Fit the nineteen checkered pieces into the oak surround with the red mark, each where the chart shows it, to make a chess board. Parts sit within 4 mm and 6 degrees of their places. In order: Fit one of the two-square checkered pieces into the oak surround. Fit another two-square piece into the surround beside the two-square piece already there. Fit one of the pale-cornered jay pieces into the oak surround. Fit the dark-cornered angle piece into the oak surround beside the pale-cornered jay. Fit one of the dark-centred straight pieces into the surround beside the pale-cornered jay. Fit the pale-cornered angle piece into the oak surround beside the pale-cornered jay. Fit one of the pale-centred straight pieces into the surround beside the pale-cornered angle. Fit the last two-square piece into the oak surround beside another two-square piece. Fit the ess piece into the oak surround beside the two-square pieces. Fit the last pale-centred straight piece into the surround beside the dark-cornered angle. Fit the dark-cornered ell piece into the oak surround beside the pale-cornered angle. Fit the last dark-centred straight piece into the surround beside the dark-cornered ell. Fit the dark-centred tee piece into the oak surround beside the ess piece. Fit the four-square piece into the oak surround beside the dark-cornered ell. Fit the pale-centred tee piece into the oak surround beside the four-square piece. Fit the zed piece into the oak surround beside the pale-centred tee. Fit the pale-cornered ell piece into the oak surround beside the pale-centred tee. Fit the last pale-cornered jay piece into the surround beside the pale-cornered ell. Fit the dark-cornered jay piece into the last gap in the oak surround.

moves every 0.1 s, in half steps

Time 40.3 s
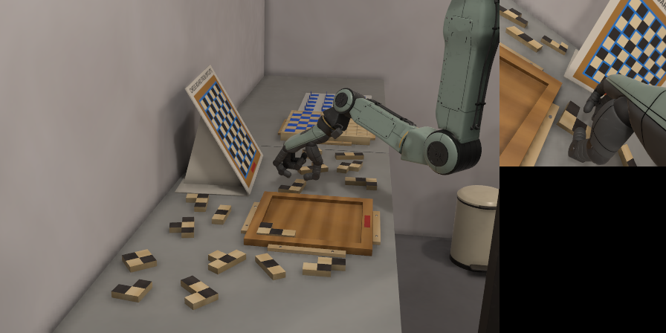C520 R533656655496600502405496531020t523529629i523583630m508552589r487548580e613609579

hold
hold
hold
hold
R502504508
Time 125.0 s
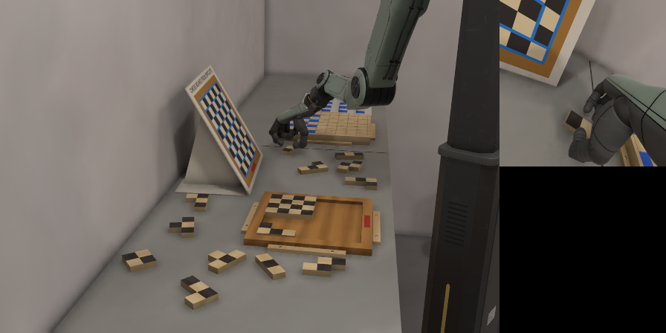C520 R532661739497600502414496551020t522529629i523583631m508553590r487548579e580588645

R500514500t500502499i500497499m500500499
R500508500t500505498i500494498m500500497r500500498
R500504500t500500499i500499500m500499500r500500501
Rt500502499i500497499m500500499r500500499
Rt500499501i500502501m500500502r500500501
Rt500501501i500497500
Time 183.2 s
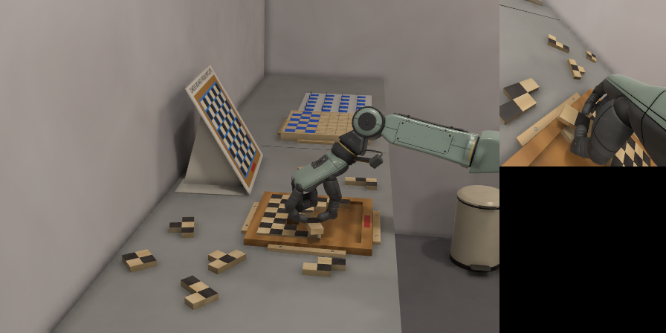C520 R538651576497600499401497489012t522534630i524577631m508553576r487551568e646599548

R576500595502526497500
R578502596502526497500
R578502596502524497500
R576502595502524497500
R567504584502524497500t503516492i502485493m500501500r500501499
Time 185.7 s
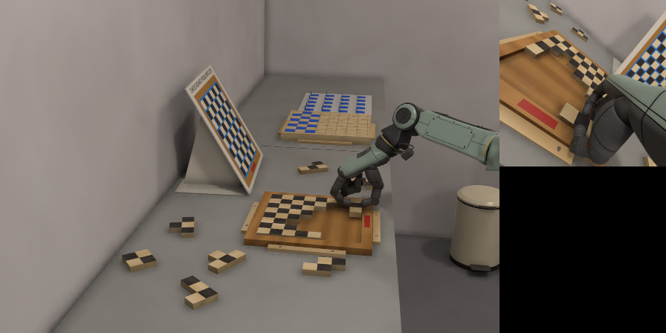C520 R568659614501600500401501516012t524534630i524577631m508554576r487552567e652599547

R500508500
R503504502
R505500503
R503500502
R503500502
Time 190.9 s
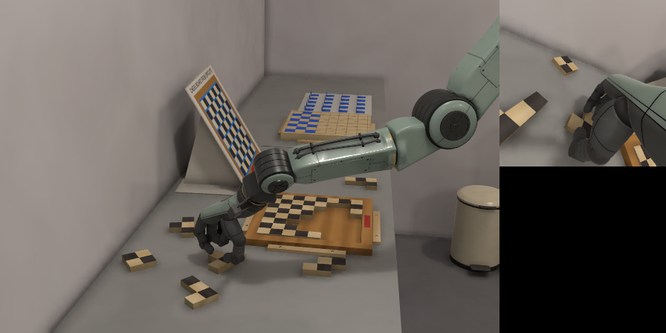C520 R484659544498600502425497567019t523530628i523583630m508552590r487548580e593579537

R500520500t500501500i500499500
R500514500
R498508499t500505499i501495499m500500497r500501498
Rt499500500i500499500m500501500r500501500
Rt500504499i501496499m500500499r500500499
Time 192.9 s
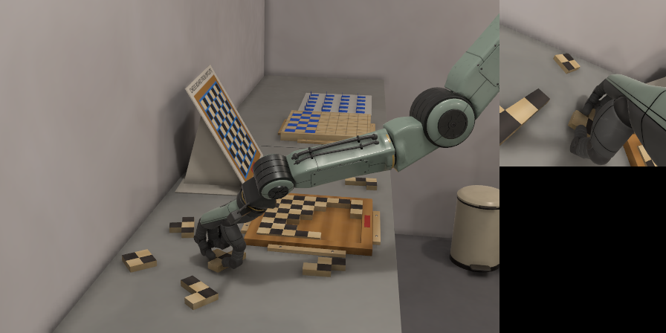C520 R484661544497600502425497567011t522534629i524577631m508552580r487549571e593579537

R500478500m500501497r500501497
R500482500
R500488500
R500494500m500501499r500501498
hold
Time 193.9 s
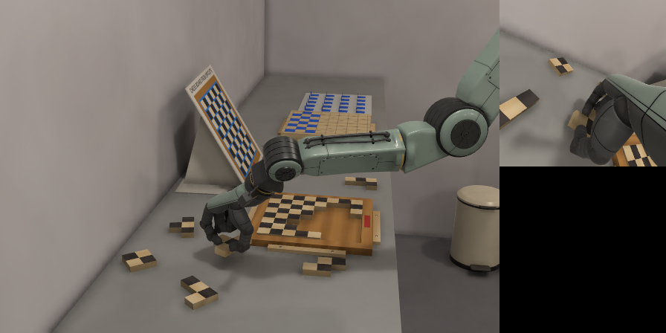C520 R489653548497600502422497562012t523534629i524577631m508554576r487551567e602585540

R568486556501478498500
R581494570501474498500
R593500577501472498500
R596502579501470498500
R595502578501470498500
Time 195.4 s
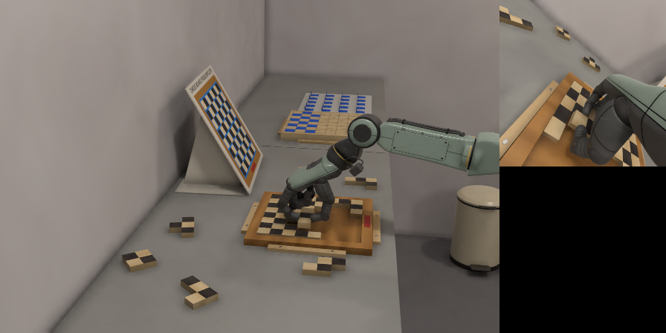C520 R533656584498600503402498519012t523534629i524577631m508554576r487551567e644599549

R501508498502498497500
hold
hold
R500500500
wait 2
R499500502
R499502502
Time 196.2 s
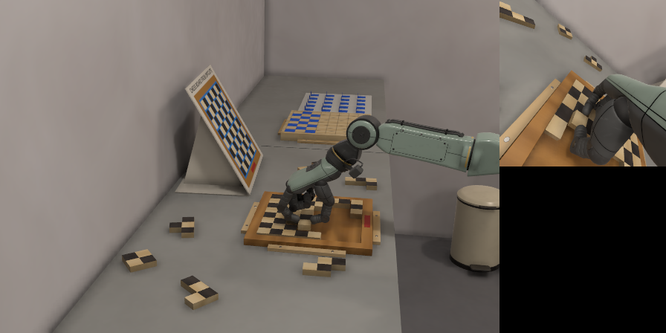C520 R533657584499600504402499518012t523534629i524577631m508554576r487551567e643599549

R500506500
R500510500
R500512500
R500510500
R497506501499502502500
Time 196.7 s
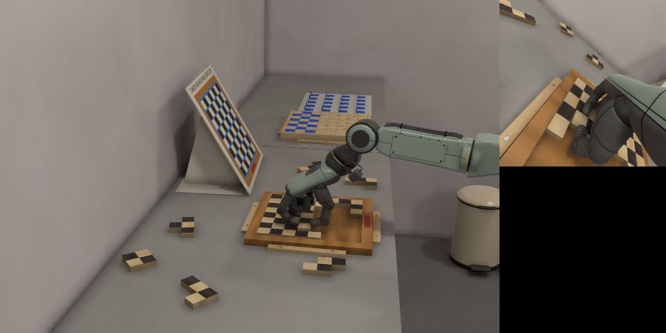C520 R533659584499600504402499519012t523534629i524577631m508554576r487551567e643599549

R496504499
R496500499
R497500501
R499500502
hold
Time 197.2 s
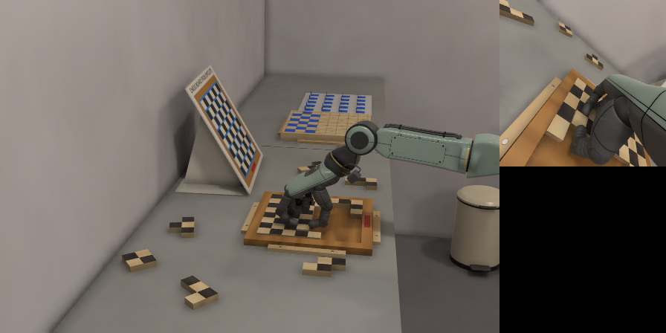C520 R532660584499600503402498519012t523534629i524576631m508554576r487551567e643599549

hold
Rt502512495i502489495
Rt500504498i500496498
Rt500499500i500501500
hold
Rt500499500i500502500
Rt500498500
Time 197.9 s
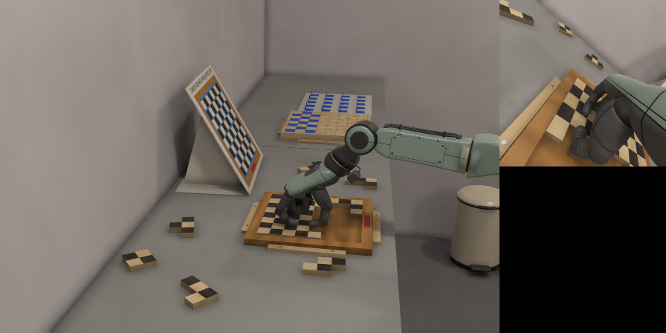C520 R532660584499600503402498519014t523533629i524578631m508554576r487551567e643599549

Rt500496500i499505500m500499506r500498505
Ri499505500m500498509r500497508
Rm500498509r500497508
Rt500500499m500500507r500499507
Rr500500505
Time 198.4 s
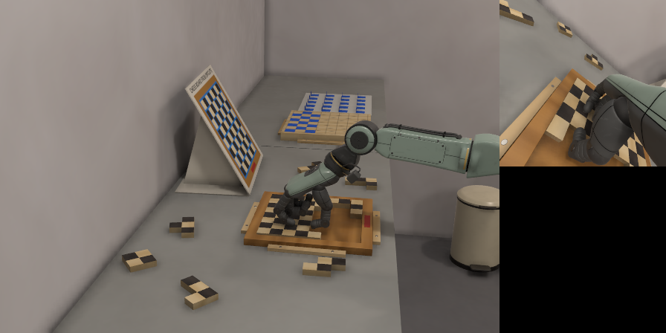C520 R532660584499600503402498519019t523529629i523583631m508552587r487548577e643599549

Rm500501503
hold
R500498500
R500496500
R500486500
R500476500
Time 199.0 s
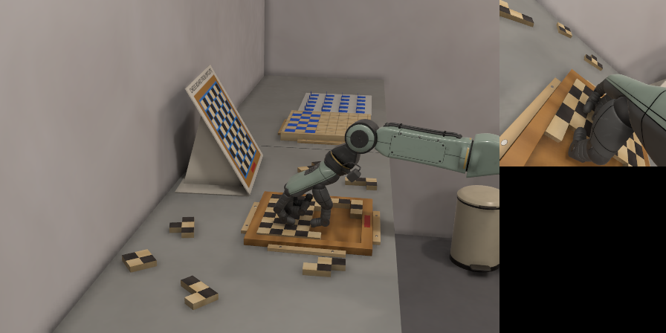C520 R532659584499600503402498519019t523530628i523583631m508553589r487548579e643599549

R500462500
R500450500
R500452500
R500462500
R500480500
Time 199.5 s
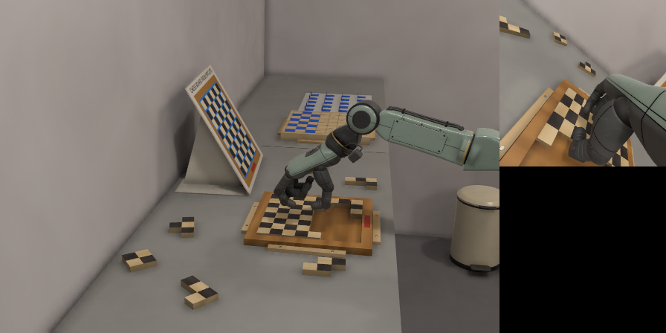C520 R532647584499600503402498519019t523530628i523583631m508553589r487548579e642599549

R500494500
hold
hold
Rt500499502i499501502
Rt500493510i497510511
Rt501478519i497525518
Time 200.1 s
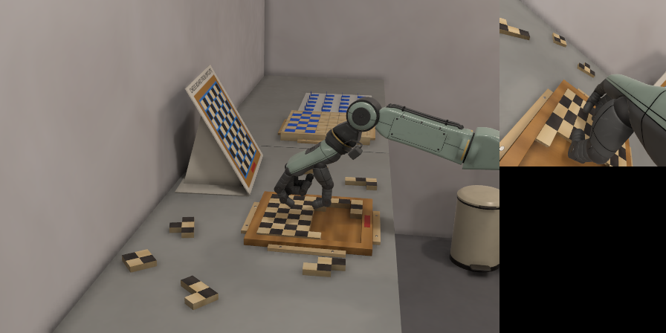C520 R532646584499600503402498519028t523525635i521590639m508553589r487548579e642598549

Rt501466517i498533514
Rt498468508i500526505
hold
Rt497493499i500507499
Rt498496499
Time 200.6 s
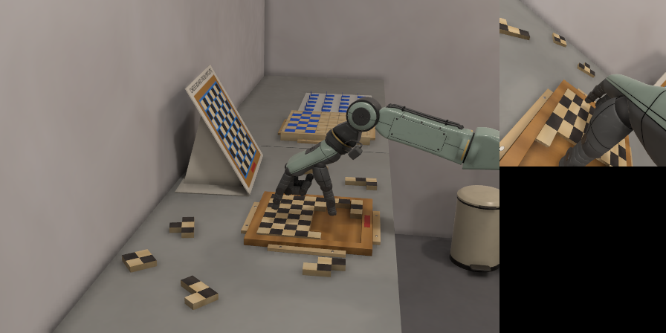C520 R532646584499600503402498519081t520489648i520625648m508553589r487548579e642598549

hold
R499500494t500506501i500491502
R495500482500504500500t500511501i500488502
R490500460500510500500t500513501i500490501
R485500431500518500500t500511500i500492500
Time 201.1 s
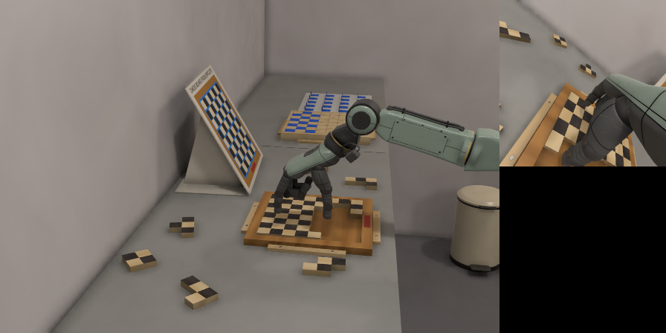C520 R530646578499600503403498525064t520500649i520613650m508553589r487548579e643599548

R481498409500524500500t500511500i500492500
R478498398498526499500t500511500i500490500
R476500394498528499500t500505500i500491500
R473502392497528501500t500503500i500497500
R473500387497530501500t500499500
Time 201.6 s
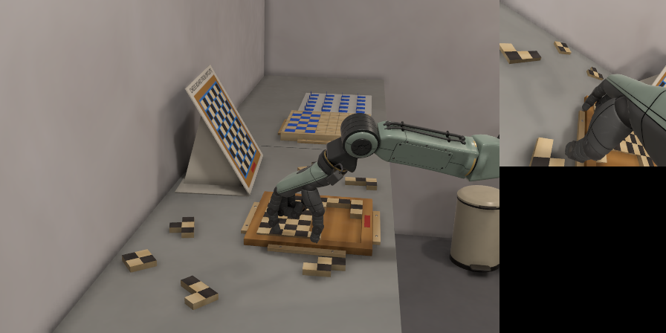C520 R524646549500600503413499549047t520511649i520601650m508553589r487548579e639598544

R474500383498530499500t500506500i500495500m500500499r500500499
R473500380498530499500t500499500i500500499m500500501r500500501
R473500380497532501500t500502500i500498500m500500501
R473498380497532501500t500499500i500501500r500500501
R474500383497530501500
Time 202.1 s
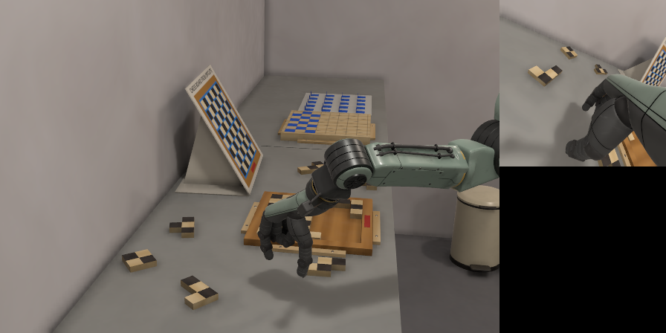C520 R517646516500600502432499573045t520512649i520600650m508553590r487548580e622593532

R474500385496530499500
R478508402497526498500
R482518421498520499500
R485526435497516501500
R488526449497512501500
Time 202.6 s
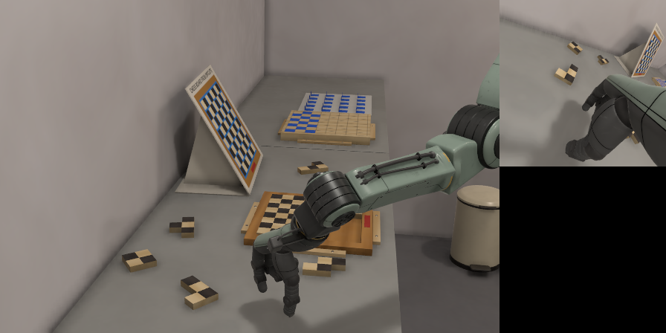C520 R512651492500600500449500586045t520512649i520600650m508553590r487548580e604581514

R492524464498510499500
R496516481
hold
hold
R502498501499500502500
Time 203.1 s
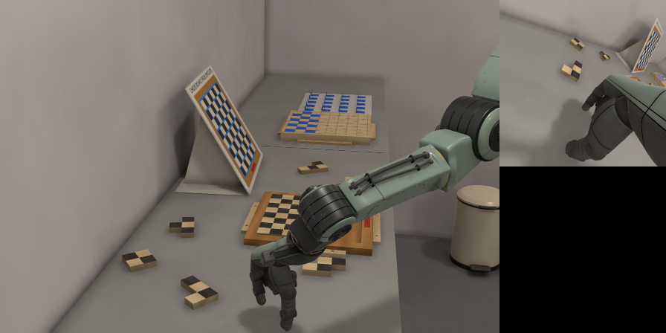C520 R511654488501600500452500588045t520512649i520600650m508553590r487548580e599576509

hold
hold
B504500500
B511500500
B519500500
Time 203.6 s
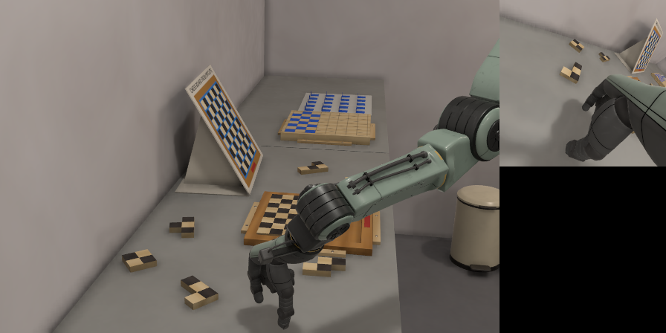C520 R510653489500600500452500588045t520512649i520600650m508553590r487548580e598576511

B528500500
B535500500
B542500500
B548500500
B553500500
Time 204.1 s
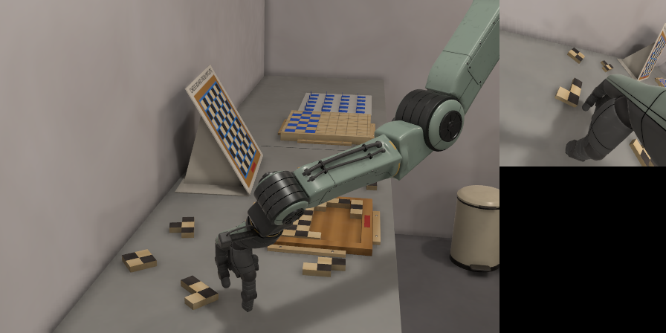C520 R492653505500600500452500588045t520512649i520600650m508553590r487548580e582576524

B556500500
B559500500
B561500499
B561500499
B560500500
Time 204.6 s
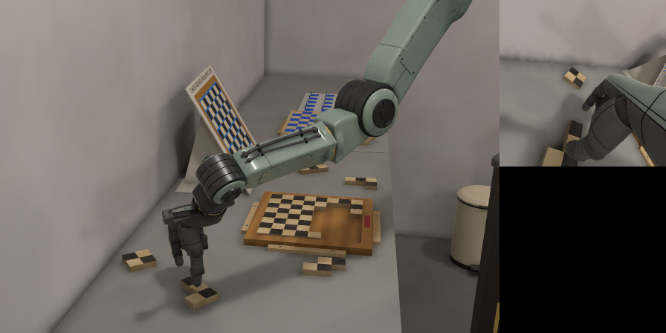C520 R466654527500600500452500588045t520512649i520600650m508553590r487548580e558576546

B559500500
B555500500
B551500500
B545500500
B539500500
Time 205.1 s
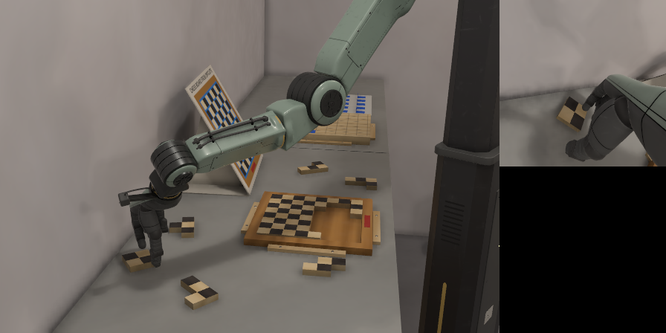C520 R445654545500600499452501588045t520512649i520600650m508553590r487548580e535576565

B532500500
B524500500
B516500500
B508500500
hold
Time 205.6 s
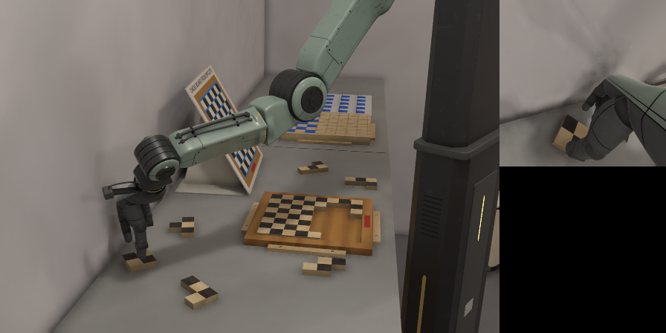C520 R437654552500600499452501588045t520512649i520600650m508553590r487548580e526576572

hold
hold
hold
hold
R510504492
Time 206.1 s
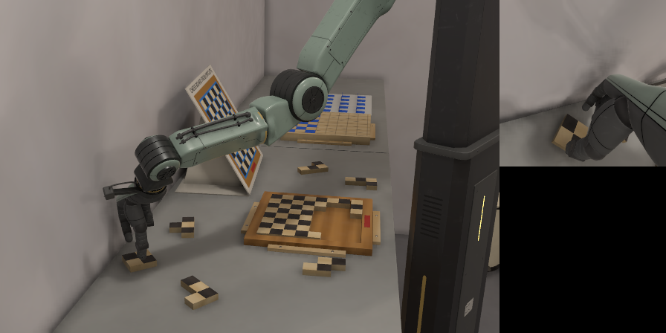C520 R438654551500600500452500588045t520512649i520600650m508553590r487548580e526576572

R518506483
R513510487
R505514496
R500518500
R497520501t500501500i500499500
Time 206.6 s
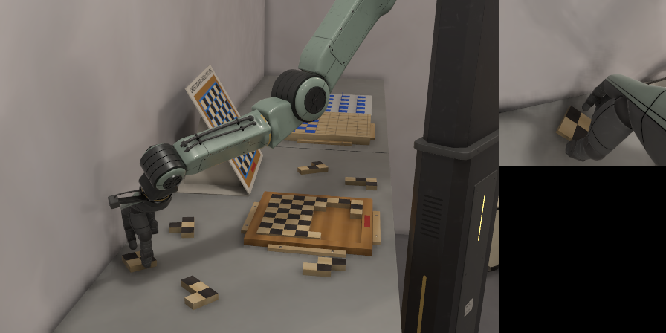C520 R440658549500600500452500588045t520512649i520600650m508553590r487548580e527576571

R499516502t500503500i500497500m500500499
R502508501t500510499i501490499m500500497r500501497
R500504500t500501500i500499500m500500499r500501500
Rm500500501r500500501
Ri499504500
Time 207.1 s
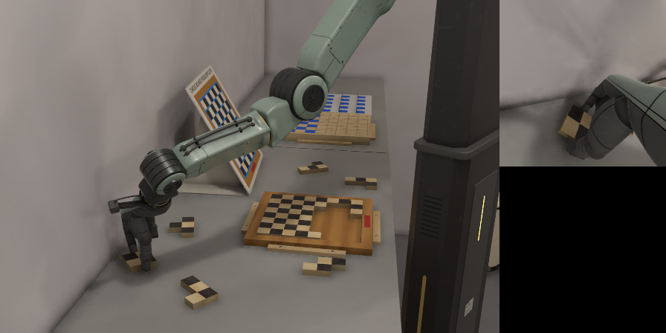C520 R440660549500600500452500588040t520516649i520596650m508553589r487549580e526575570

R500500500
Rt500504500i500496500
Rt499505500i500495500
Rt499505500i500495500
Rt500504500i500495500
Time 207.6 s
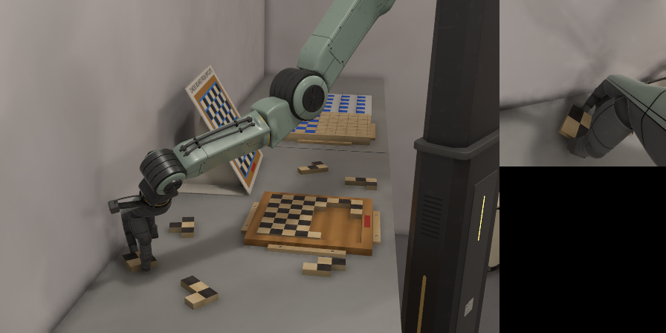C520 R440660549500600500452500588036t519518649i519593650m508553590r487548580e526575570

Rt501507499i501492499m500500499r500500498
Rt502516498i502484498m500499496r500500496
Rt502523496i503477496
Rm500500496r500500496
Rt501525495i503477495m500500496r500500497
R500498500m500500496r500500497
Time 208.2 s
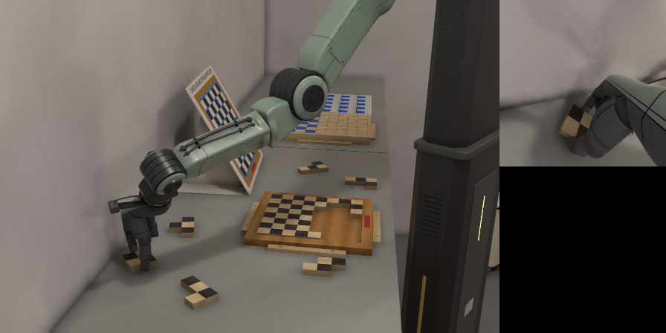C520 R440660549500600500452500588033t520520649i520592650m508552584r487548574e526575570

R500496500m500500496r500500497
R502492501
R502484501i503476496m500500496r500501497
R500478500
R500478500m500501497r500501497
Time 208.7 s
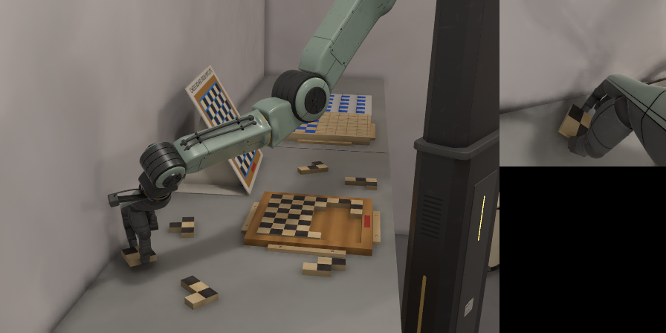C520 R440656549500600500452500588033t520520649i520592650m508552578r487549570e527576571

R500482500
R500488500t502523496m500501498r500501498
R500494500
Rm500501499r500502499
hold
hold
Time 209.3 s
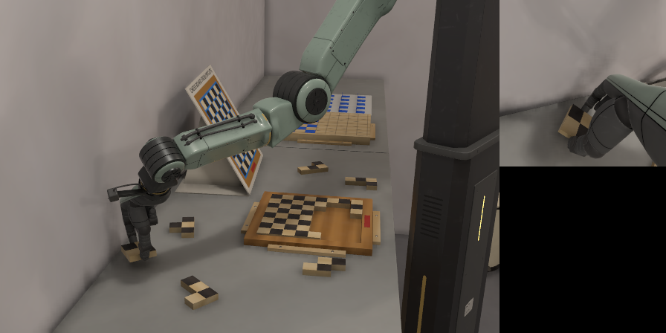C520 R440654549500600500452500588034t520520649i520592650m508554576r487552567e528577572

R501488503
R505474508
R520468525500504500500
R534468546500508500500
R552478570500514500500
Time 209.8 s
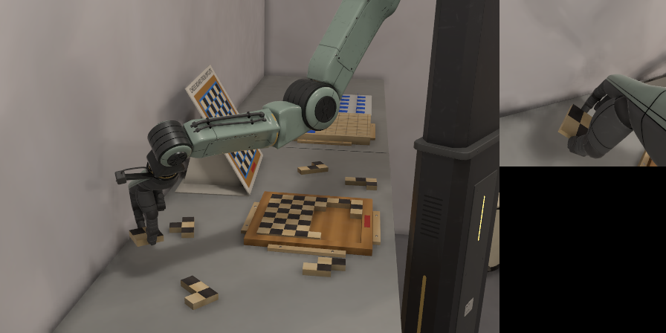C520 R444647554500600499455500589034t520520649i520592650m508554576r487552567e533582577

R568492590501518498500
R576502600503518499500
R576502602503520499500
R576502602501522498500
R576502602501522498500
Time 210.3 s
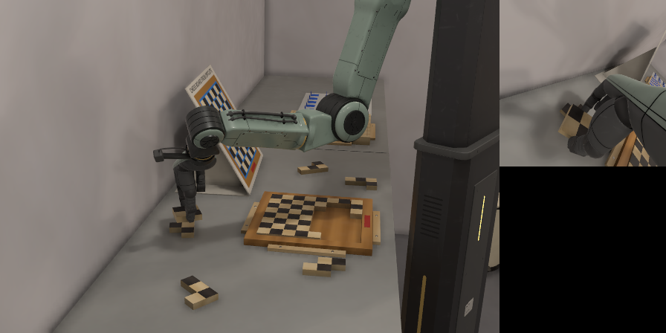C520 R465646583499600499473501596034t520520649i520592650m508554576r487552567e553594593

R576502602501522498500
R576502602503522499500
R575502604503522499500
R574502606501522498500
R572502606501522498500
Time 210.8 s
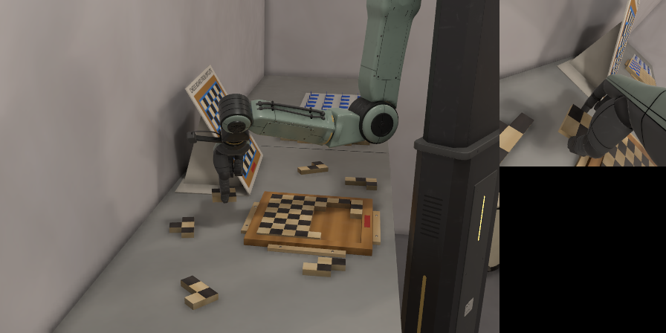C520 R486646612499600499493501600034t520520649i520592650m508554576r487552567e573599605

R570502605504524498500
R566500607504524498500
R563502608503522499500
R555508603503520499500
R544516593503518499500
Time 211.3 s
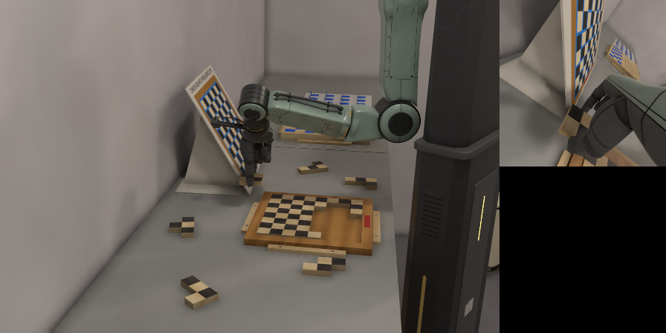C520 R502647641500600499514501599034t520520649i520592650m508554576r487552567e587599608

R529522569503514499500
R513522542503508499500
R506514520
R501504506504502501500
hold
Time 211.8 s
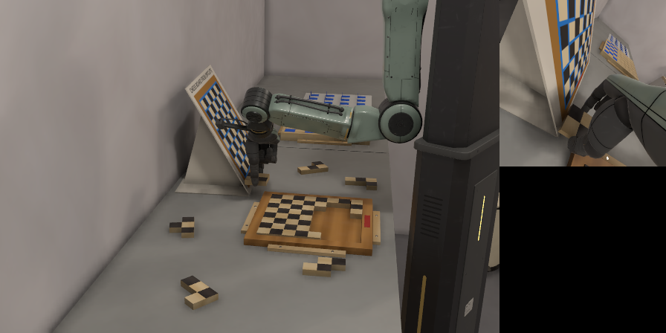C520 R505651649500600501519499598034t520520649i520592650m508554576r487552567e589599606

hold
hold
B495500500
B485500500
B474500500
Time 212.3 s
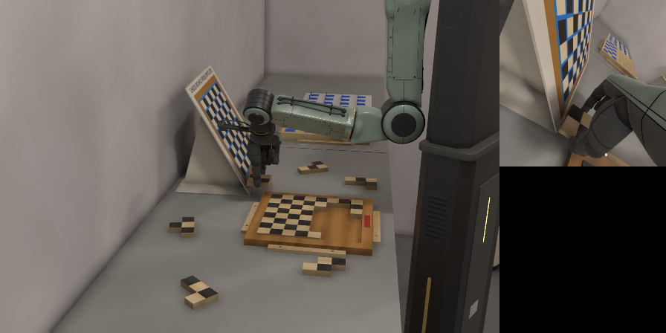C520 R508651647500600501519499598034t520520649i520592650m508554576r487552567e591599605

B465500500
B457500500
B450500500
R500500500 B445500500
B443500500
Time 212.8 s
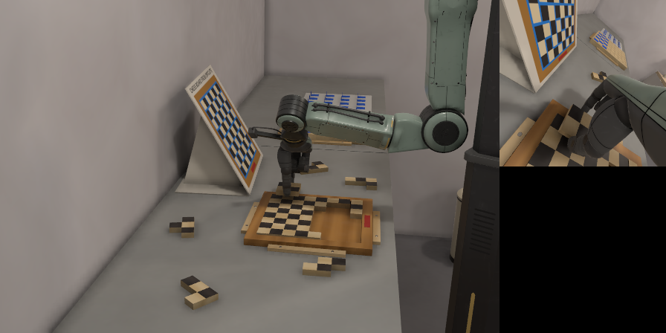C520 R528651629500600501519499598034t520520649i520592650m508554576r487552567e610599589

B442500500
B444500500
B448500500
B453500500
B461500500
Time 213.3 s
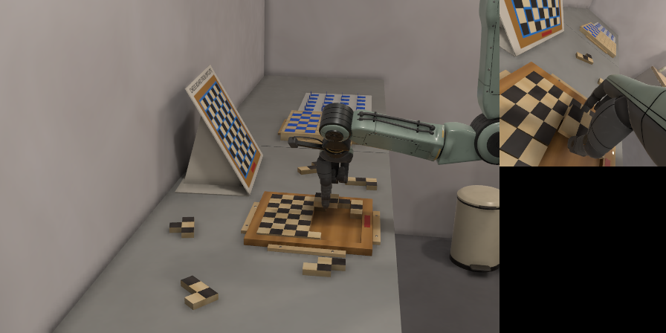C520 R549651611499600501519499598034t520520649i520592650m508554576r487552567e632599569

B470500500
R498502503498500499500 B480500500
R498502503 B490500500
hold
hold
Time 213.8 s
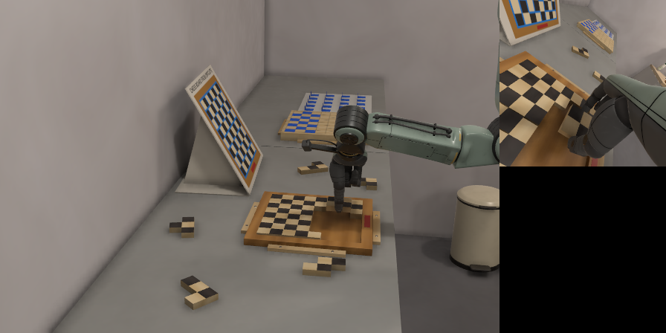C520 R556651605500600501519500598034t520520649i520592650m508554576r487552567e640599563

hold
hold
hold
hold
hold
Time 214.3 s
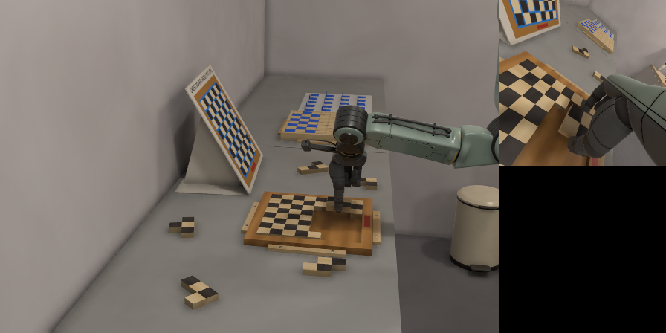C520 R556651605500600501519500598034t520520649i520592650m508554576r487552567e640599563

R499508502
R499516502
R499514502
hold
R500502500
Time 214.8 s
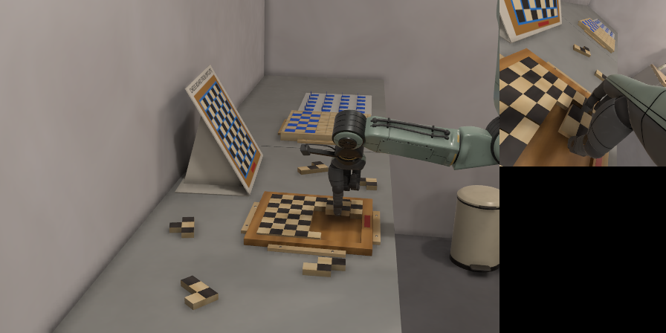C520 R556653606500600500519500598034t520520649i520592650m508554576r487552567e639599563

hold
hold
hold
R500502500500498500500
R499504502
R499508502
